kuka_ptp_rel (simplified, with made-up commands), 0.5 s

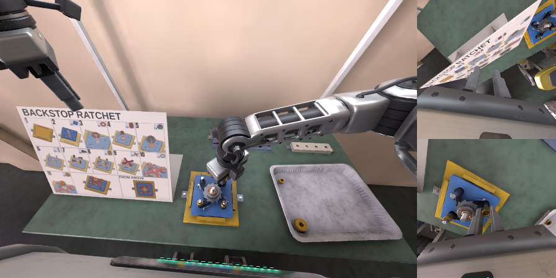R joints 85 21 -105 117 -103 77 57, 312 -34 76, 0 0 -100, 66 -76 0, 17. L joints 138 69 -114 117 114 -102 -1, 345 304 331, 0 0 -100, -73 -68 0, 30. Torso joints 472. Base. Head 4 50. Camera 117 5 501, 64 4 -77, 7 -100 0

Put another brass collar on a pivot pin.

R: PTP_REL {A1 -1.39, A2 -0.28, A3 -1.06, A4 -0.89, A5 -1.74, A6 -0.90, A7 -0.06}
R: GRIP(0.0)
